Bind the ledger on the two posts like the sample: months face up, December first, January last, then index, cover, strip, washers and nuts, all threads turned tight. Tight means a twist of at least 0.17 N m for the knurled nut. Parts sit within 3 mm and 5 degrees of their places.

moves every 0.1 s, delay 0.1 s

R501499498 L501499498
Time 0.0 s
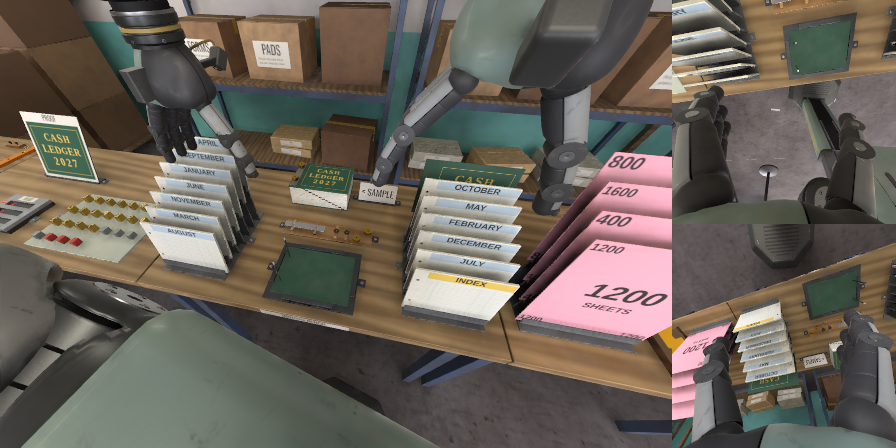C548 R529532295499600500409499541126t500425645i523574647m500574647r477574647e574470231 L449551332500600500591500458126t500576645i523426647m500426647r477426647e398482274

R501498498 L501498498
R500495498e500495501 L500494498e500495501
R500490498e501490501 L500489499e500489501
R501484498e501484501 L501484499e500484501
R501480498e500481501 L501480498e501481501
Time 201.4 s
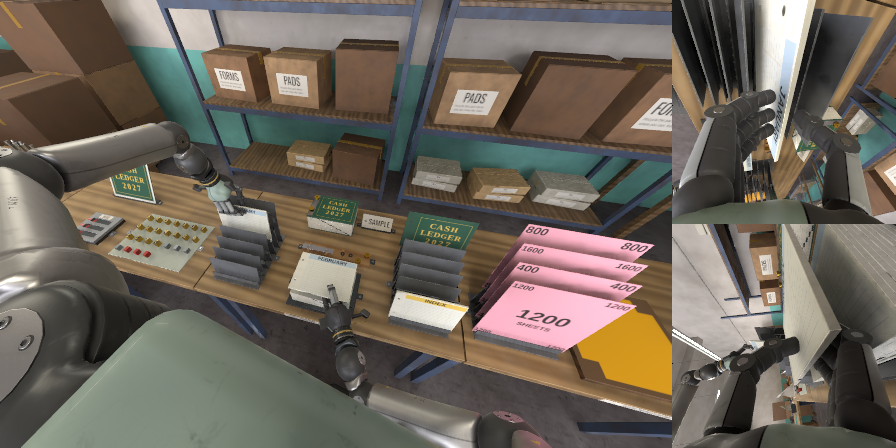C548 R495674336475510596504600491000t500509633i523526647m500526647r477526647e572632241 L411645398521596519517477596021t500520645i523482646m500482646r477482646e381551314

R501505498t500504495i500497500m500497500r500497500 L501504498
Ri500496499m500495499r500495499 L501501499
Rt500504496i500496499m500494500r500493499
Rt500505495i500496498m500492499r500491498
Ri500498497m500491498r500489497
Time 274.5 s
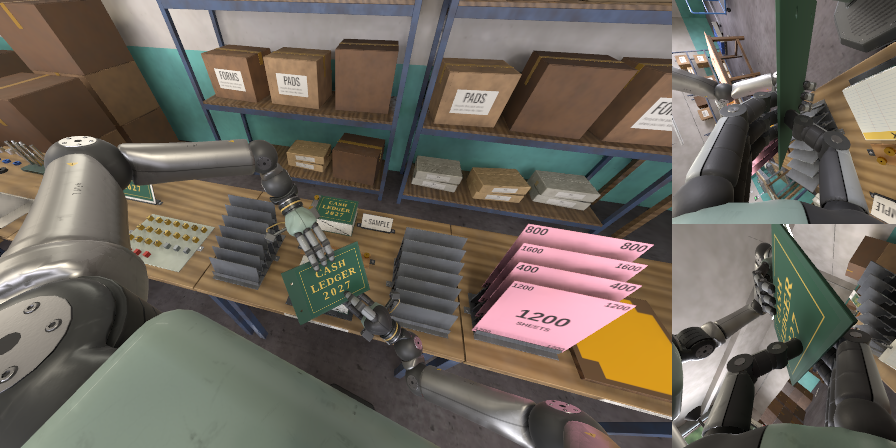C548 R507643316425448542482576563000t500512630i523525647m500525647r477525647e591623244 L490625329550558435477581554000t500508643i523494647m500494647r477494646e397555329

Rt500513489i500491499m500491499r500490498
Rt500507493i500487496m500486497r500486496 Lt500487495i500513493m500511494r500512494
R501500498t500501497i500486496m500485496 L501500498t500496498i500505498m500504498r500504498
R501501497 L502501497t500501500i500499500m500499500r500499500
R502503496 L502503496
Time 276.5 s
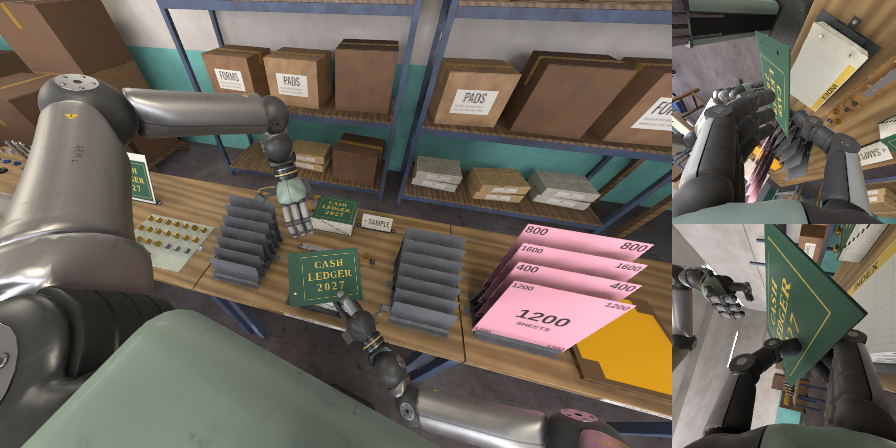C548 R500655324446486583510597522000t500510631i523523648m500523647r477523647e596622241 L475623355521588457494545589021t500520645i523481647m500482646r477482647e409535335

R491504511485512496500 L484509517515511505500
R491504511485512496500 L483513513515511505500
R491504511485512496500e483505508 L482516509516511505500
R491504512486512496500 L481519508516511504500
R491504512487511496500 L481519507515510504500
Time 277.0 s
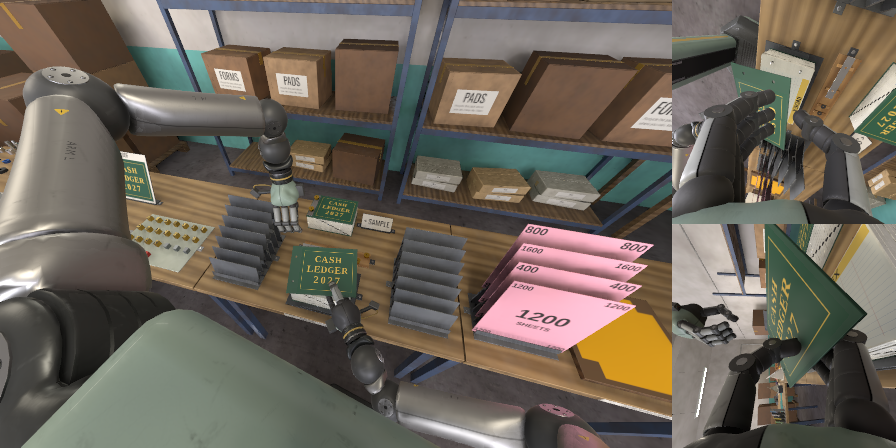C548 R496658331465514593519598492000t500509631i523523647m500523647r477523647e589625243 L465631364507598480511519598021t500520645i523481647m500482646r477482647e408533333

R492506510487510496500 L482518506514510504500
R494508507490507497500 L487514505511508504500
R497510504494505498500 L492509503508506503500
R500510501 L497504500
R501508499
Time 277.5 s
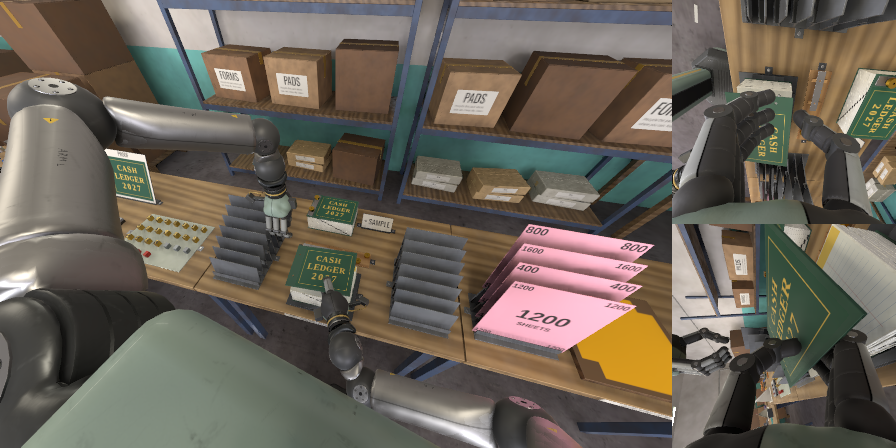C548 R493663336480532593522594472000t500509631i523523648m500523647r477523647e579628245 L458639368500600500525500597021t500520645i523481647m500482646r477482647e403535331

R500504498
hold
R500499499
hold
hold
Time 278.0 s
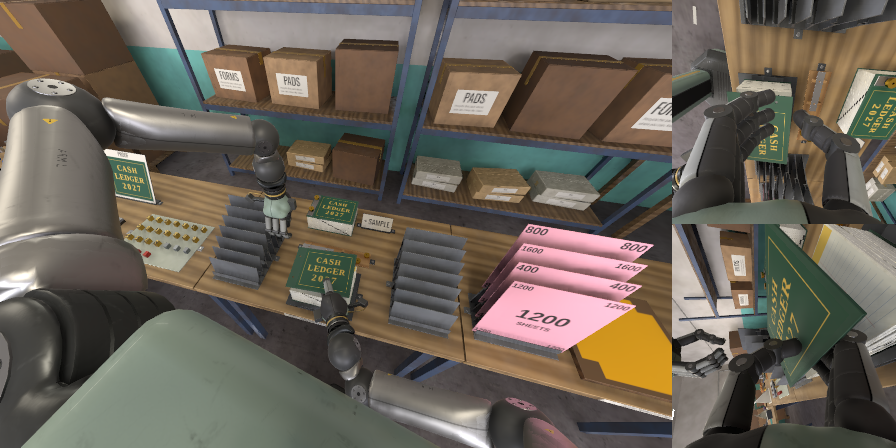C548 R493665336480532593522594472000t500510631i523523648m500523647r477523647e577629245 L458639368500600500525500597021t500520645i523481647m500482646r477482647e402535331

hold
hold
L501498498
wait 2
L501499499
hold
R501499498499500500500
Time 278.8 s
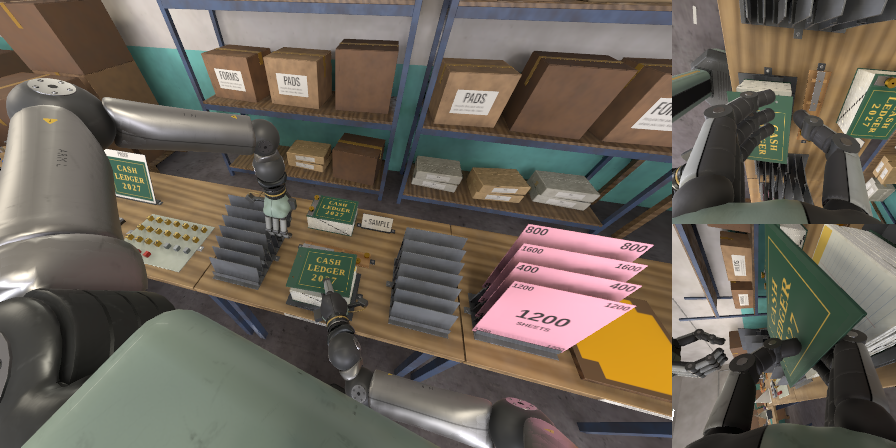C548 R493665336480532593522594472000t500509631i523523648m500523647r477523647e577629245 L458639368500600500525500597021t500520645i523481647m500482646r477482647e402535331

R501500498498501500500
R501502499498501500500
R500503499496501499500
R501503499495502499500
R501503498495502499500
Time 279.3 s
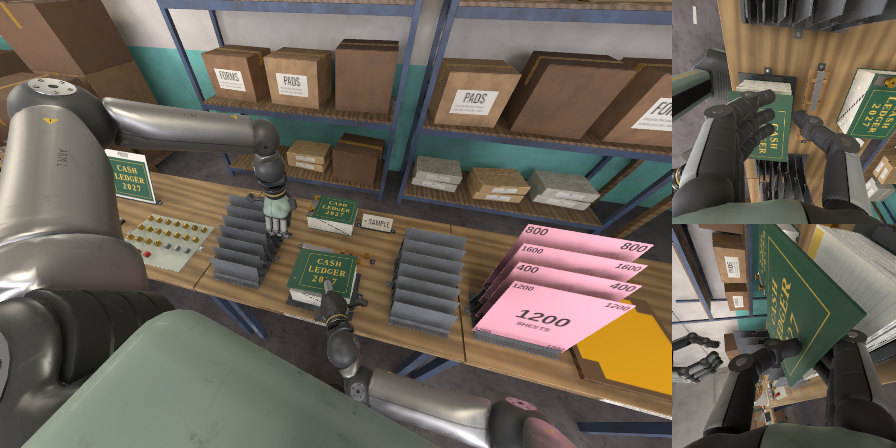C548 R493667337482537591522592467000t500509631i523523648m500523647r477523647e577629245 L458639368500600500525500597021t500520645i523481647m500482646r477482647e402535331

R501504498496501499500
R500503499498501499500
hold
R501500498
R501500498500500500500
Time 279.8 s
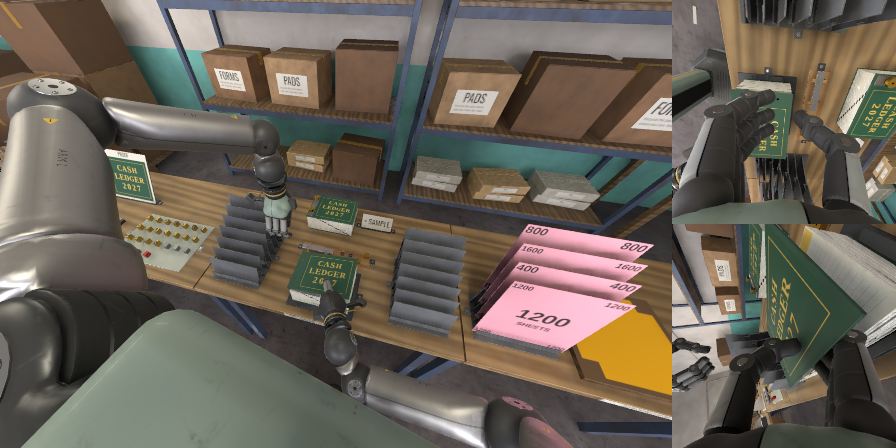C548 R493669336484542589523590462000t500509631i523523648m500523647r477523647e576629246 L458639368500600500525500597021t500520645i523481647m500482646r477482647e402535331

hold
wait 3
R500500499
R500501499500500500500
R501502499
R501503499
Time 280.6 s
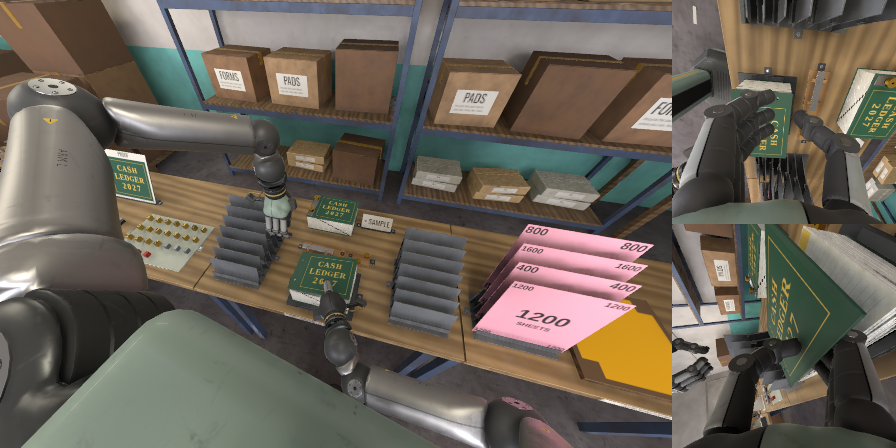C548 R493669336484542589523589461000t500509631i523523647m500523647r477523647e575629245 L458639368500600500525500597021t500520645i523481647m500482646r477482647e402535331

R500503499
R500502499500500500500
R500502498
hold
hold
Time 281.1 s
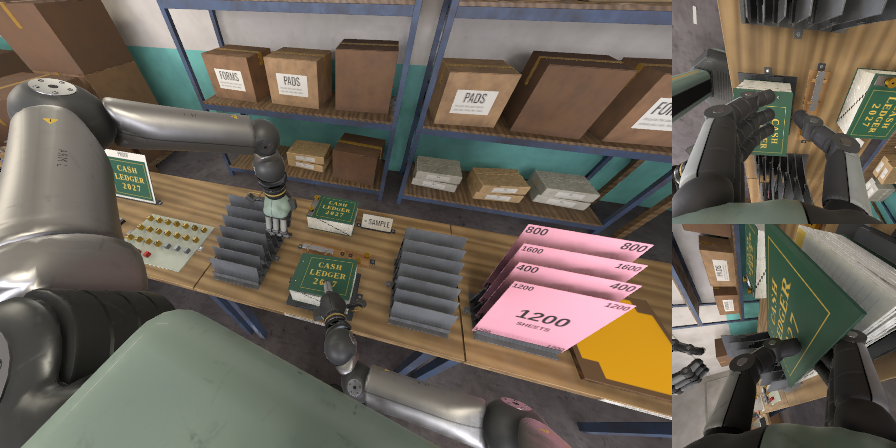C548 R493671337485543589523589461000t500509631i523523648m500523647r477523647e575629245 L458639368500600500525500597021t500520645i523481647m500482646r477482647e402535331

hold
R500499499500500498500 L501507495
R500499499500500497500 L503516492e500514503
R499500499499500497500e498497508 L504529488e501523505
R499500499499500497500e499496510 L506540486e503528506
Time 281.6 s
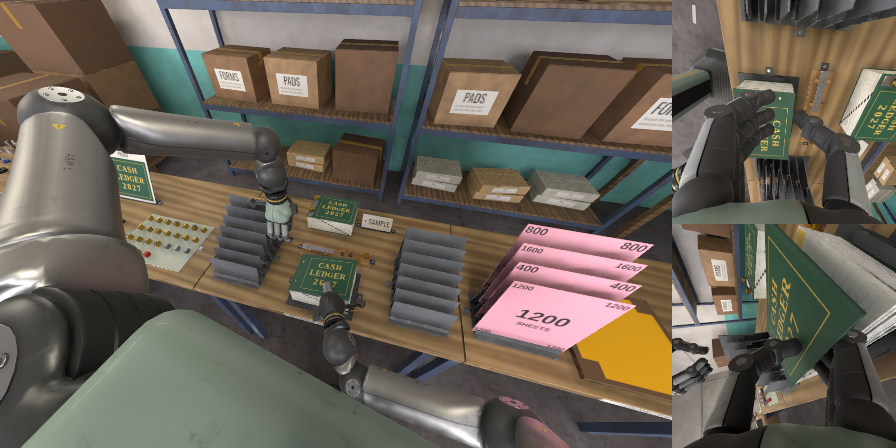C548 R493672337486544589525588461000t500510631i523523648m500523647r477523647e574629246 L459644367500600500525500597021t500520645i523481647m500482646r477482647e402538332

Re499497507 L507547483e505530507
R500499498500500499500 L507547483
Re499500500 L506543485501500500500e507527505
L504539488e506527503
L503530492e507519503
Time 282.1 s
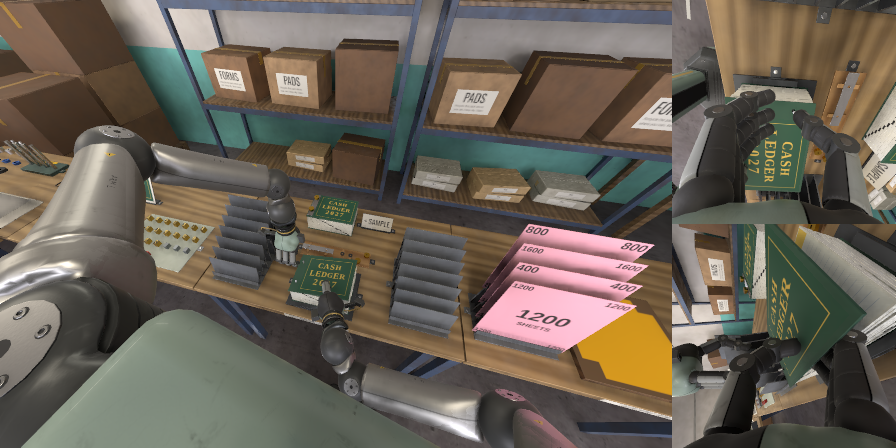C548 R493672336487545588528587460000t500509631i523523648m500523647r477523647e574628248 L462669359499600500525500597021t500520645i523481647m500482646r477482647e405553335

L501521496
L501512498
L501507499
hold
hold
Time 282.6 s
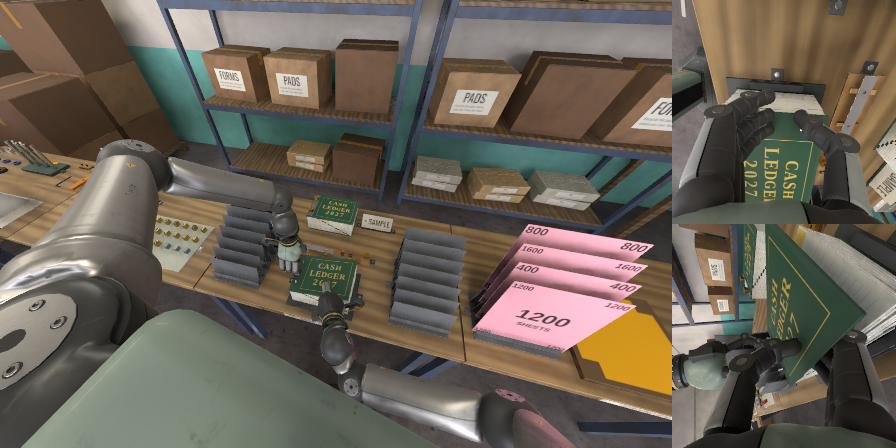C548 R493672337487545588528587460000t500510631i523523648m500523647r477523647e574628248 L462678358500600500525500597021t500520645i523481647m500482646r477482647e408559336

Rt500495504i500491499m500500499r500499500
Rt500475515i500489499
Rt500478513m500500498
Rt500485506 Lr500499500
Rt500489501i500494499m500501500 L500500498
Rt500489500i500494499m500500501r500501500
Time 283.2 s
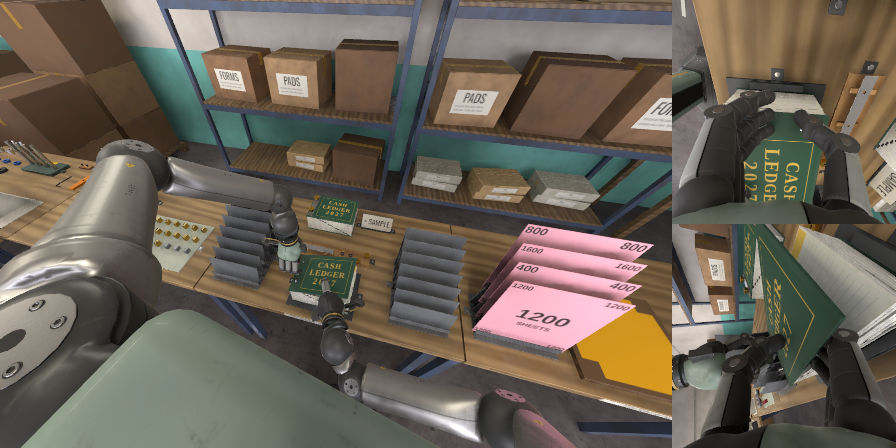C548 R493672337487545588528587460014t500491644i523515647m500523646r477522647e574628248 L462678358500600500525500597021t500520645i523481647m500482646r477483646e408559336

Rt500482502m500500501
Rt500484503 Lr500498501
hold
Ri500497499
hold
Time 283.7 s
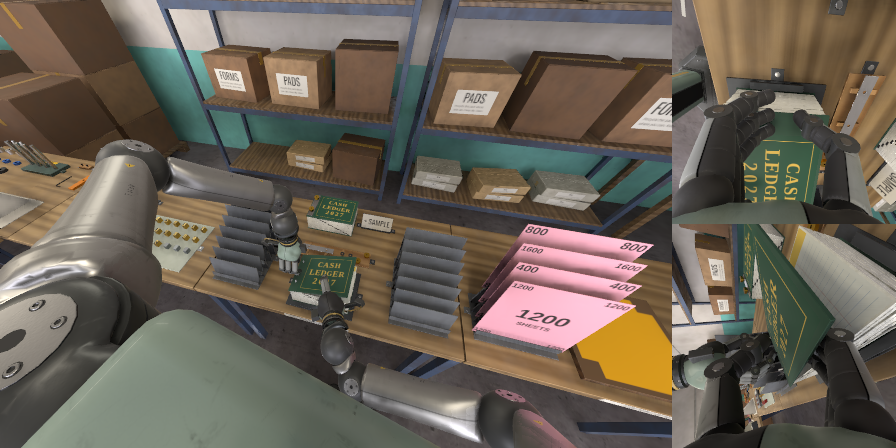C548 R493672337487545588528587460032t500473646i523511647m500523646r477523647e574628248 L462678358500600500525500597021t500520645i523481647m500482646r477483646e408559336

Rt500498501 Lr500497501
hold
Lr500497502
R500499500
Lr500497502
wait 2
R505499496503500500500e503498503 Lr500496501
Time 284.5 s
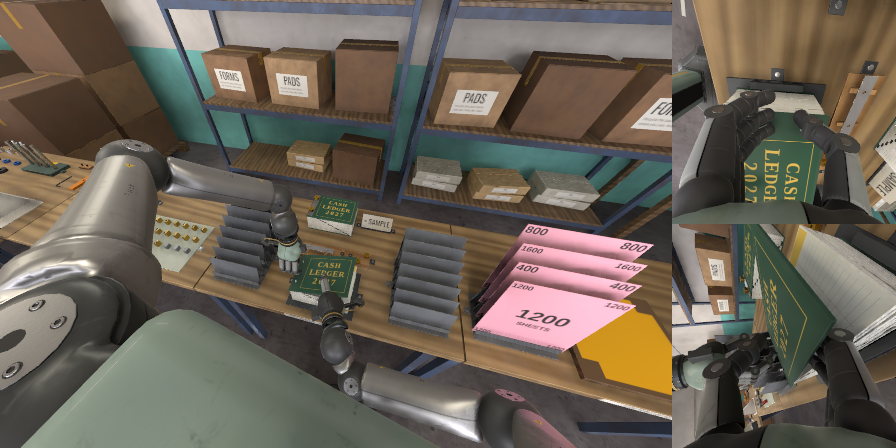C548 R493672337487545588528587460036t500469647i523511647m500523646r477523647e574628248 L462678358500600500525500597021t500520645i523481647m500482646r477483646e408559336

R511499492505501499500e506496505
R521499488506502498500e511495504
R530498484507503498500e515497497 Lr500496502
R536499481506504498500
R538499479504504499500e522502481 L500499498
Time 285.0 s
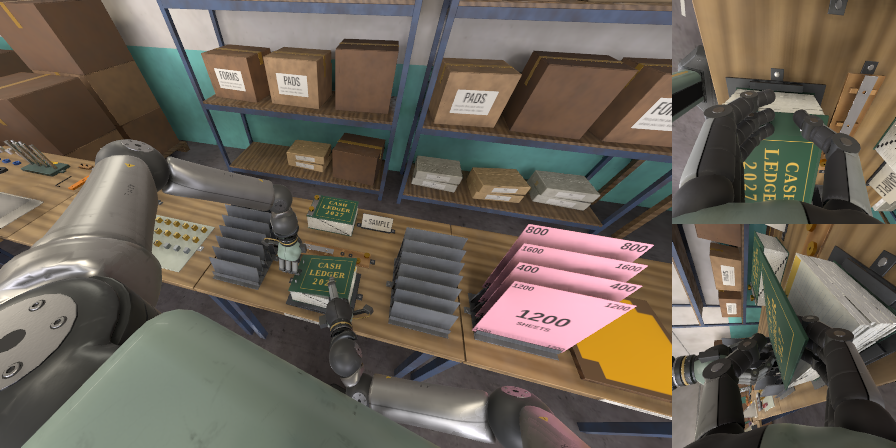C548 R501671332490537592529590467036t500469647i523510647m500523646r477523647e578627249 L462678358500600500525500597021t500520645i523481647m500482646r477482646e408559335

R533498477501502500500e525500480 L500496498
R527496475498500500500t500501499 L500492498r500499500
R516494473495498501500r500499500 L501487499r500502499
R508494474494497502500 L501485499
R503496484t500502499 L500488499r500502499
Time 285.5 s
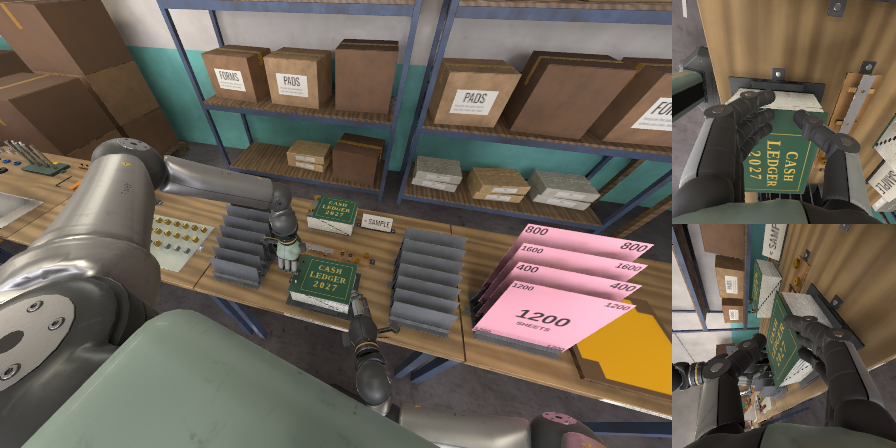C548 R516670320492538592528590465036t500470647i523509646m500523647r477524647e592625240 L462675358500600500525500597021t500520645i523481647m500482646r477479648e407558335

R501498495t500503499 L500493499
R500499499500500500500
R500500499 L500499499
hold
hold
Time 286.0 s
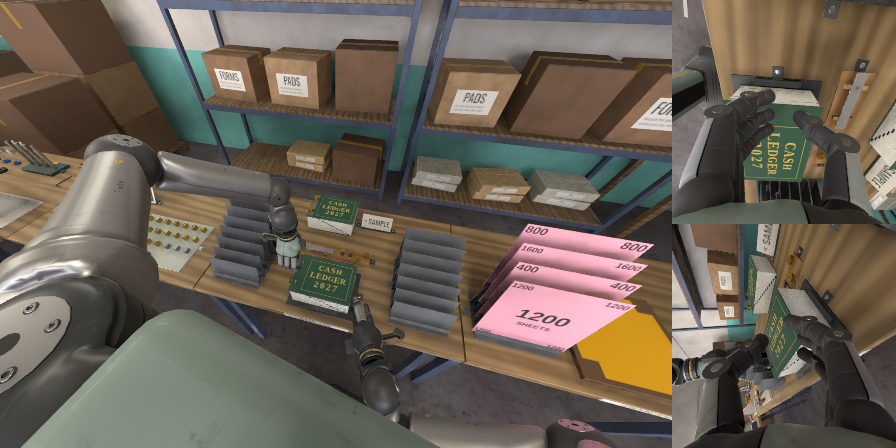C548 R517669316490541591528589463033t500473646i523509646m500523647r477523647e595624238 L462672358500600500525500597021t500520645i523481647m500482646r477481647e406557335

hold
hold
hold
R500500499
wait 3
R501497497502498501500 L504497506t500504500i500496500m500496500r500497499
R501494496504495502500 L509495515t500508500i500493500m500493500r500493499
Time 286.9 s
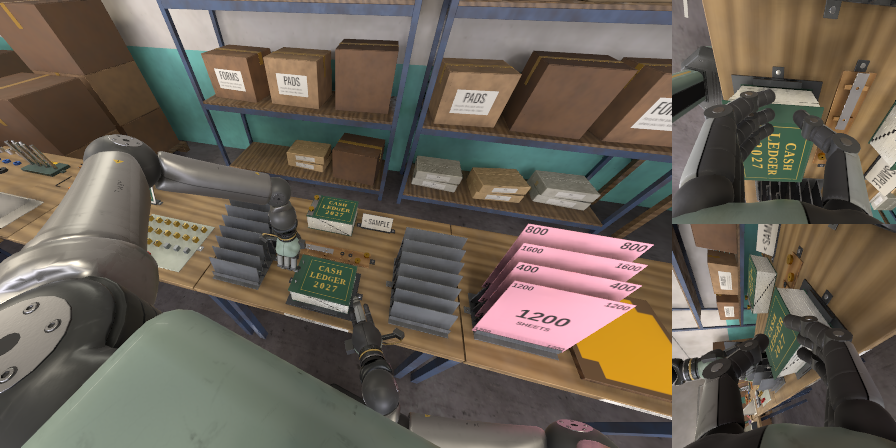C548 R517669316490541591528589463033t500473646i523509646m500523647r477523647e595624238 L462672358500600500525500597021t500520645i523481647m500482646r477481647e406557335

R501491495508492503500 L516493527i500493500m500493500r500493500
R501488494511490504500 L521491537
R500487492512488505500 L524491543e538495515
R500485492513487505500 L525492545e542498514
R500485492513487505500 L522498540e541503511
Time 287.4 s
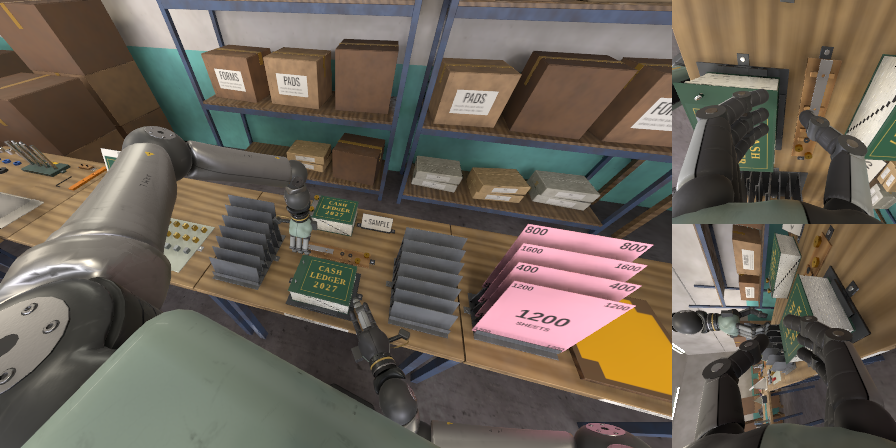C548 R516664314471524593526595484033t500473646i523509646m500523647r477523647e603620237 L472669377500600500525500597035t500528645i523474647m500474646r477474647e418556340

R500485492513487505500 L518505532
R500485493513487505500 L511506521
R499485493513488505500 L506505510
R499485493514488505500e507494499 L502503503
R499485493514487505500e506496497
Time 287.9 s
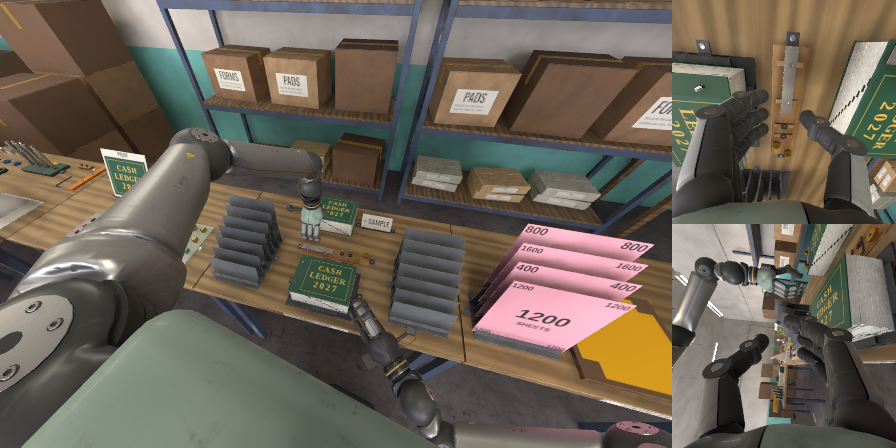C548 R515655310448498586518598513033t500473646i523509646m500523647r477523647e609614237 L479671390500600500525500597036t500528645i523474647m500474646r477474647e434558344

R499486493513487505500
R499485493513487506500
R499485494513487505500
R499485495514487505500
R499485495513488505500
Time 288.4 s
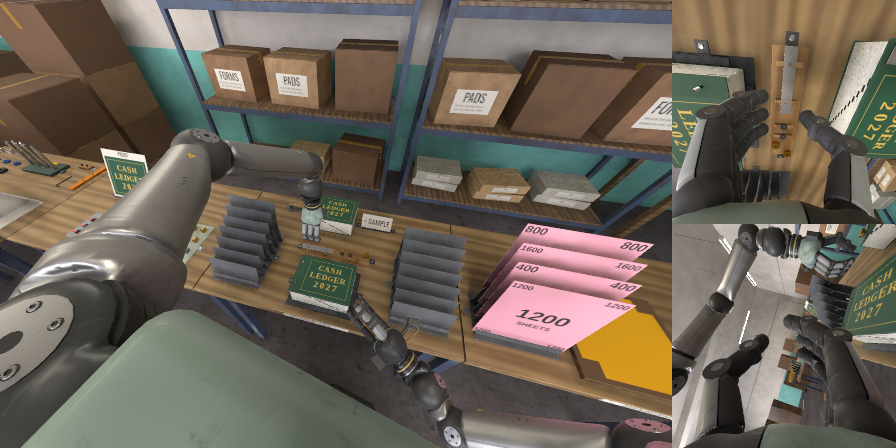C548 R514647306431474567502592539033t500473646i523509646m500523647r477523647e611612238 L479671390500600500525500597036t500528645i523474647m500474646r477474647e434558344

R499486494512489505500
R499490495509491503500
R499494496506494502500
hold
R500498498
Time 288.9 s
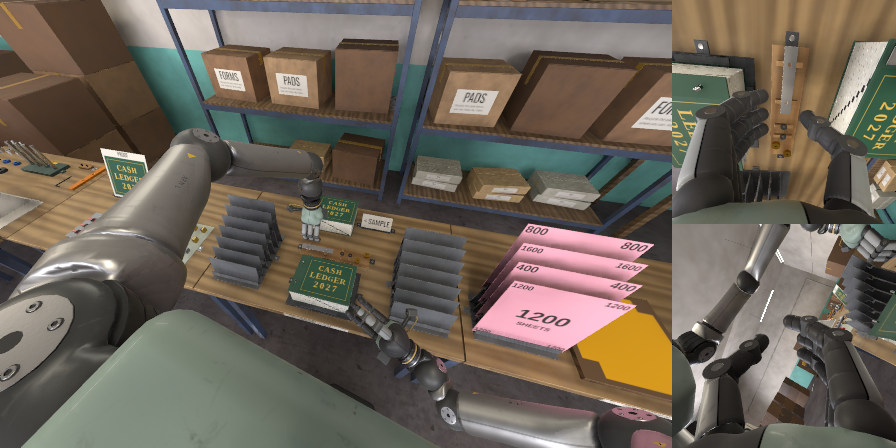C548 R514641304423459550489584553033t500473646i523509646m500523647r477523647e609612241 L479671390500600500525500597036t500528645i523474647m500474646r477474647e434558344

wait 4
R500499499 L499499499
hold
hold
R500499499
hold
hold
R500501499 L500501498
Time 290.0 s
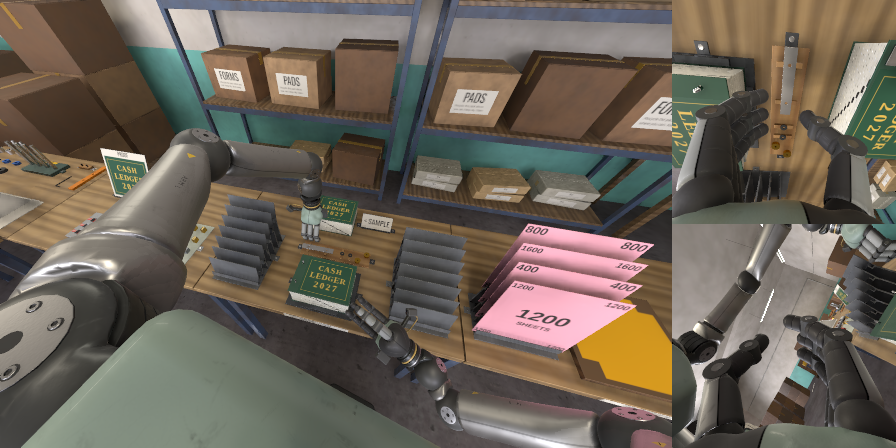C548 R514641304423459550489584553033t500473646i523509646m500523647r477523647e609612241 L478671390500600500525500597036t500528645i523474647m500474646r477474647e434558344

R500508499e498508502 L500508498e502510500
R500516499e498517502 L500516499e503519500
R500523499e498523500 L500522499e503524500
R500524499e497524499 L501523499e504524500
R500521498e498522500 L500521499e503522500
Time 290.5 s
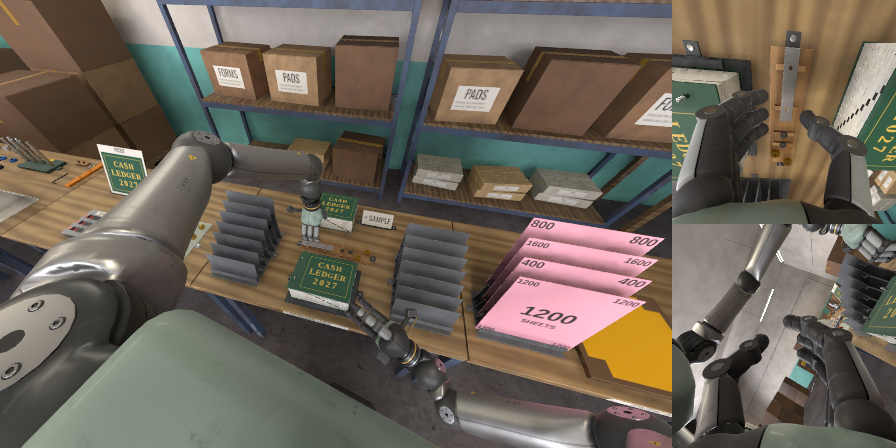C548 R514643304423459550489584553033t500473646i523509646m500523647r477523647e608612241 L478673390500600500525500597036t500528645i523474647m500474646r477474647e435558344

R500518498e499520500 L500518499e503520500
R500515499e502518501 L500514498e501518500
R500507499e503511502 L500507498e501511500
L500500499
hold
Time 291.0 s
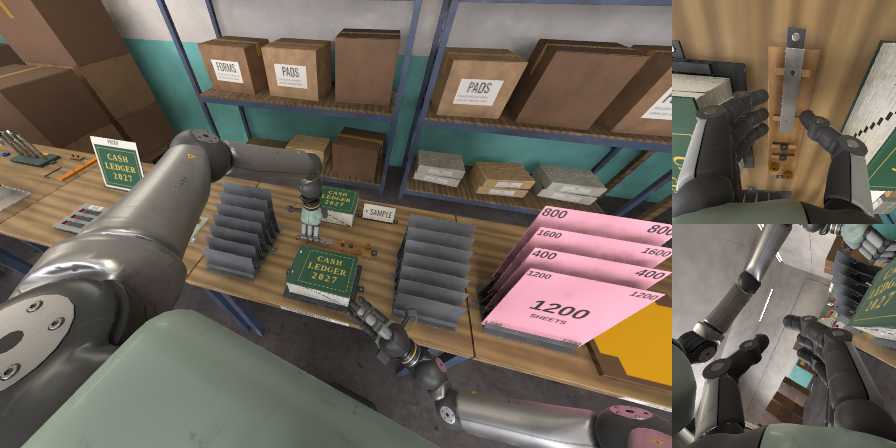C548 R514641304424459550489584553033t500473646i523509646m500523647r477523647e609612241 L479671390500600500525500597036t500528645i523474647m500474646r477474647e434559344

hold
hold
L500507500
L500515502
L501522503
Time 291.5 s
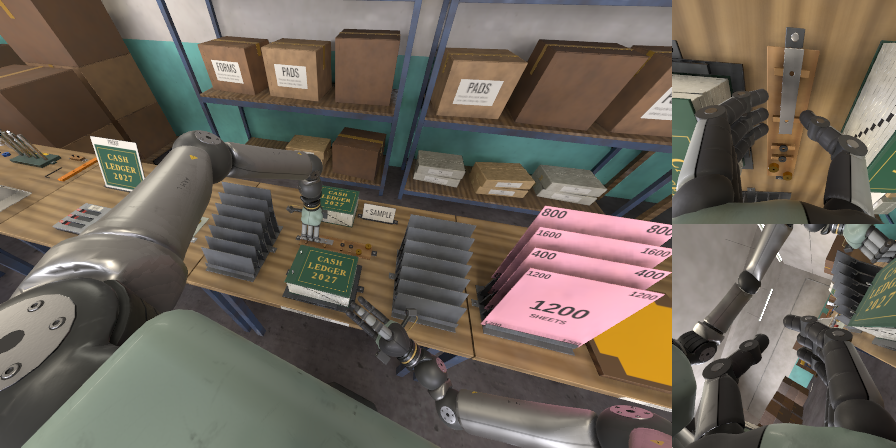C548 R514641304423459550489584553033t500473646i523509646m500523647r477523647e609612242 L478674390500600500525500597036t500528645i523474647m500474646r477474647e435559344

L502524503500500499500
L501521501
L500514500
L499507499
L500502499
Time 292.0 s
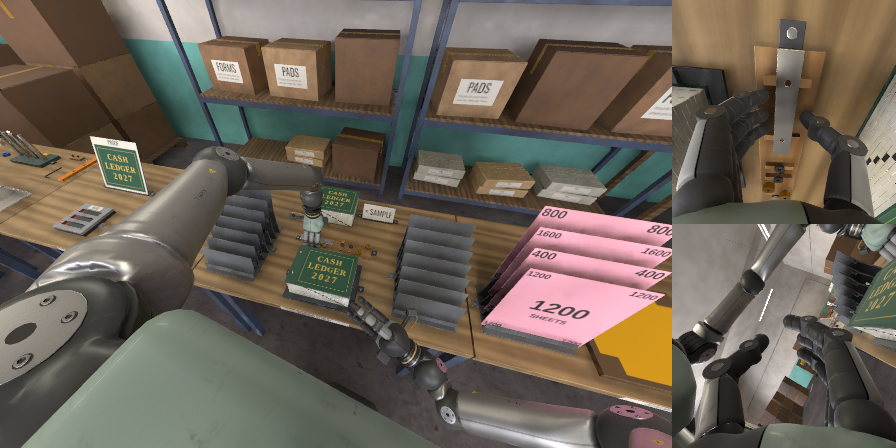C548 R514641304423459550489584553033t500473646i523509646m500523647r477523647e609612242 L479684392500600500525500597036t500528645i523474647m500474646r477474647e440567344

hold
hold
Lt500499500i500502500m500501500r500502500
Lt500495500i500505500m500504500r500505500
hold
Li500505500m500504500r500505500
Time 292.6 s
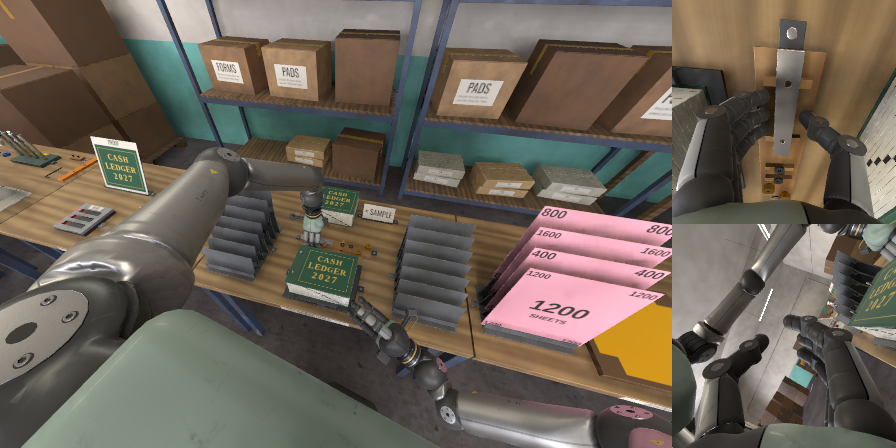C548 R514641304423459550489584553033t500473646i523509646m500523647r477523647e609612242 L479684392500600500525500597032t500526645i523476646m500476646r477476647e441568344

L500501499t500495500i500505500m500504500r500505500
Li500505500m500504500r500505500
Lt500495500m500504500r500505500
Lt500495500i500505500m500504500r500505500
Lt500501500i500505500m500504500r500501500
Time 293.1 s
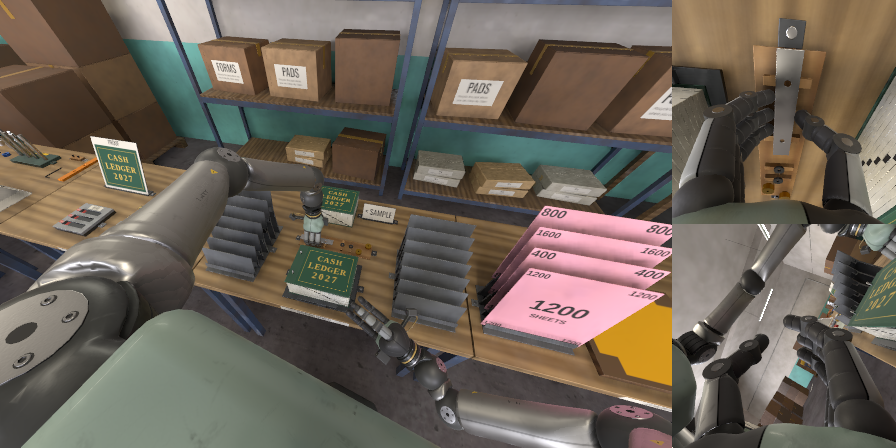C548 R514641304423459550489584553033t500473646i523509646m500523647r477523647e609612242 L479684392500600500525500597022t500521645i523481647m500481646r477482647e441568344

Lt500499500i500501500m500499500
Lt500495498i500501499m500501499r500502499
hold
Lr500503499
Li500502500
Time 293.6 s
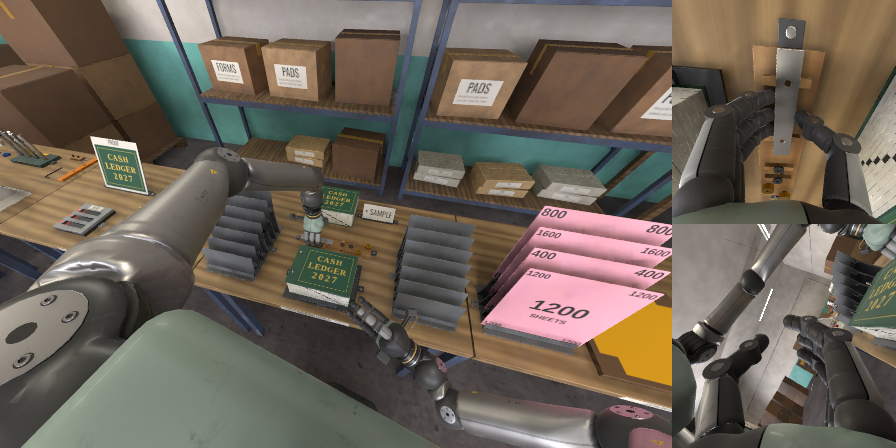C548 R514641304423459550489584553033t500473646i523509646m500523647r477523647e609612242 L479684392500600500525500597021t500521645i523482646m500482646r477482646e441568344

hold
hold
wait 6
L500497498
L500492498500501500500
L500480499500503500500
